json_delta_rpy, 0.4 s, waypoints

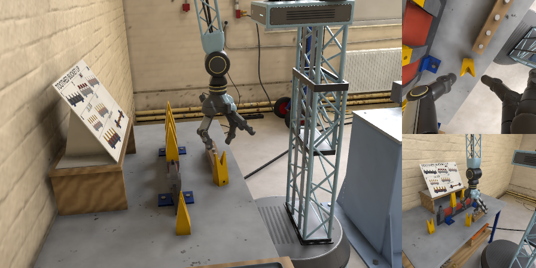R 355 349 164, 0 0 -100, -86 -51 0, 55, tips 0 -40 175, 30 125 157, 0 38 178, -30 125 157. Camera 425 1503 660, -1 -93 -37, -100 2 -4

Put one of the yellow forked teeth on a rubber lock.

{"arm": {"position": {"x": -0.9, "y": 8.4, "z": -0.5}, "rotation": {"roll": 0.5, "pitch": -0.1, "yaw": -1.3}, "grip": 0.37, "thumb": {"thumb_x": 0.0, "thumb_y": 0.0, "thumb_z": 0.1}, "index": {"index_x": 0.0, "index_y": 1.0, "index_z": -0.2}, "middle": {"middle_x": 0.0, "middle_y": 0.5, "middle_z": -0.1}, "ring": {"ring_x": 0.0, "ring_y": -0.5, "ring_z": -0.4}}}
